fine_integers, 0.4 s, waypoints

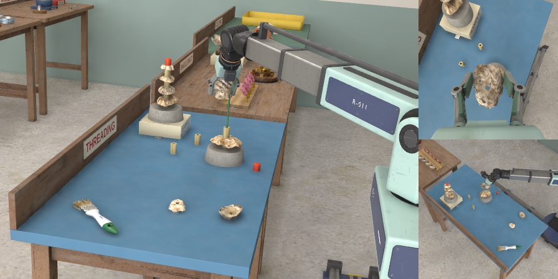R 602 -669 242, 21 -48 -85, -92 -39 0, 62. Base. Camera 299 1162 730, 17 -93 -33, -98 -20 7
60177,-66859,24204,23035,-15231,6575,6156,0,0,0

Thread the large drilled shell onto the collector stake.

58415,-70198,24117,22872,-15387,6522,5005,0,-5,0
